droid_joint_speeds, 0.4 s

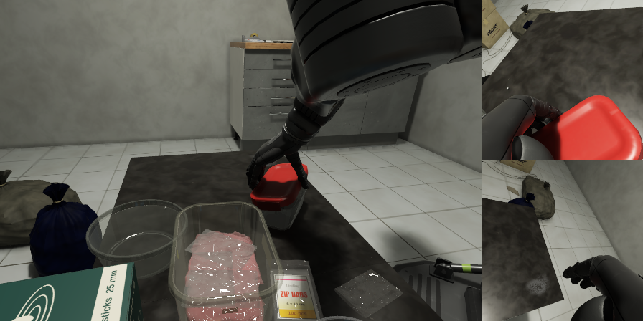R joints 124 29 -82 127 -108 99 -85, 466 -51 849, 0 0 -100, 100 0 0, 96, tips 15 -12 123, 21 106 124, 4 106 125, -13 107 122, -28 104 102. L joints 99 52 -109 120 39 -59 96, 499 166 581, -13 -20 -97, -98 -10 15, 96, tips 16 11 123, 21 -103 125, 4 -100 126, -13 -100 122, -28 -96 106. Torso joints 87. Camera 272 701 875, 49 -78 -39, -84 -54 2

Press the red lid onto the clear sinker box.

[-0.01, 0.00, -0.01, 0.00, -0.01, -0.01, 0.00, 0.00, 0.000, 0.000, 0.000, 0.000, 0.000, 0.000, 0.000, 0.000, 0.000, 0.000, 0.000, 0.000, 0.000, 0.000, 0.000, 0.04, -0.20, -0.07, -0.03, -0.01, -0.25, 0.03, 0.14, 0.000, 0.000, 0.000, 0.000, 0.000, 0.000, 0.000, 0.000, 0.000, 0.000, 0.000, 0.000, 0.000, 0.000, 0.000, 0.003]
